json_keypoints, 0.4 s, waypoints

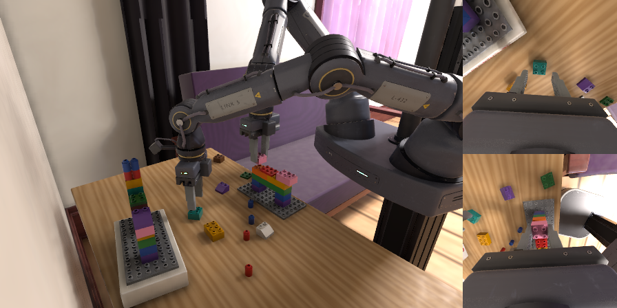R 420 -91 119, 0 0 -100, -94 -33 0, 31. L 626 -31 56, 0 0 -100, -49 -87 0, 50. Base. Camera 721 558 455, -29 -86 -42, -95 32 -1
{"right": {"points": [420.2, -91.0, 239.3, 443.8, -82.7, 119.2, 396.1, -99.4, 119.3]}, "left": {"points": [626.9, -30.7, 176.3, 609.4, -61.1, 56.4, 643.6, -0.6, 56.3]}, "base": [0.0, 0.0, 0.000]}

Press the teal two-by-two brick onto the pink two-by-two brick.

{"right": {"points": [419.7, -90.2, 230.6, 429.7, -86.6, 110.6, 410.3, -93.5, 110.5]}, "left": {"points": [626.4, -31.2, 175.5, 609.3, -61.6, 55.5, 643.5, -1.1, 55.4]}, "base": [0.0, -0.1, 0.000]}
